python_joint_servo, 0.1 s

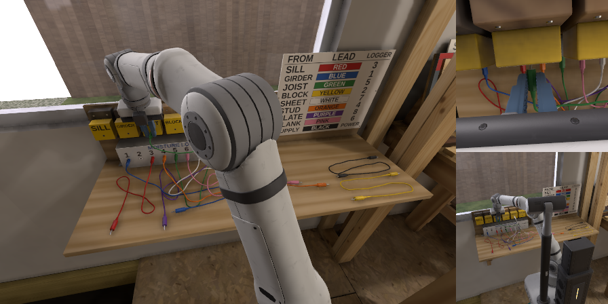R joints -32 23 75 -9 69 34, 594 301 162, 27 1 -96, 2 -100 0, 11. Torso joints 268. Base. Head -9 38. Camera 8 137 512, 78 -12 -61, -15 -99 0
arm.servo_j([-0.563, 0.398, 1.316, -0.149, 1.198, 0.585])
arm.gripper.move(0.011)
torso.move(0.268)
base.move(0.000, 0.000, 0.000)
head.move(-0.152, 0.660)

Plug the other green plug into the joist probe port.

arm.servo_j([-0.552, 0.426, 1.280, -0.147, 1.201, 0.573])
arm.gripper.move(0.000)
